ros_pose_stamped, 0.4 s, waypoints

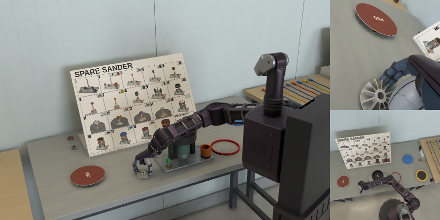R 525 208 21, -4 10 -99, 94 34 0, 46, tips 13 7 105, 20 67 105, 5 66 105, -9 34 55, -18 33 50. Base. Camera -564 1095 952, 66 -63 -42, -70 -71 -4
pose: {position: {x: 0.5247, y: 0.2084, z: 0.0205}, orientation: {x: -0.572, y: -0.819, z: -0.029, w: 0.042}}
gripper: {position: 0.0463}
thumb: {thumb_x: 0.0129, thumb_y: 0.0073, thumb_z: 0.1046}
index: {index_x: 0.0197, index_y: 0.0667, index_z: 0.1054}
middle: {middle_x: 0.0052, middle_y: 0.0657, middle_z: 0.1052}
ring: {ring_x: -0.0086, ring_y: 0.0342, ring_z: 0.0549}
little: {little_x: -0.0180, little_y: 0.0331, little_z: 0.0495}
base: {forward: 0.0000, left: 0.0000, turn_left: 0.000}

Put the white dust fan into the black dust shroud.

pose: {position: {x: 0.5227, y: 0.1657, z: 0.0945}, orientation: {x: -0.576, y: -0.816, z: -0.032, w: 0.043}}
gripper: {position: 0.0313}
thumb: {thumb_x: 0.0139, thumb_y: 0.0262, thumb_z: 0.1026}
index: {index_x: 0.0188, index_y: 0.0568, index_z: 0.1043}
middle: {middle_x: 0.0052, middle_y: 0.0547, middle_z: 0.1032}
ring: {ring_x: -0.0085, ring_y: 0.0342, ring_z: 0.0509}
little: {little_x: -0.0177, little_y: 0.0331, little_z: 0.0463}
base: {forward: 0.0001, left: -0.0002, turn_left: 0.000}
